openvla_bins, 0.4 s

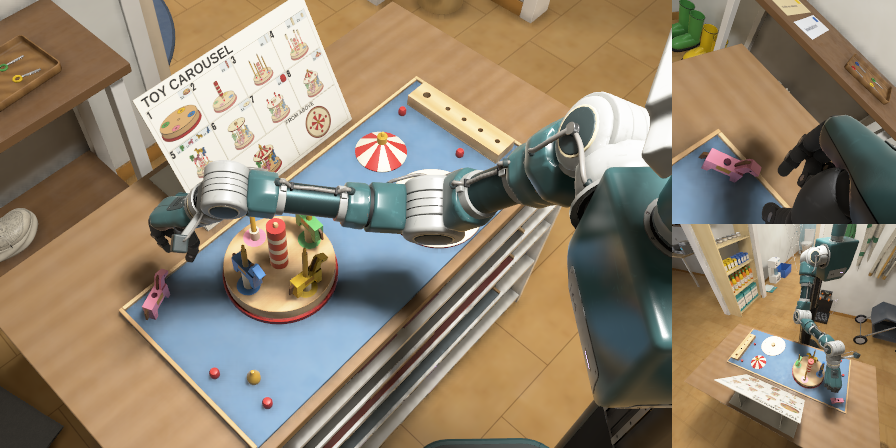R -270 47 1226, -3 63 77, -90 -35 25, 16, tips 15 25 124, 15 69 126, 6 44 74, -10 40 66, -22 39 59. Base. Camera 1193, 1 -56 -83

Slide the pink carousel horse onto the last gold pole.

96 147 154 128 120 114 41 128 128 128 128 128 128 128 128 128 128 128 128 128 128 128 128 128 128
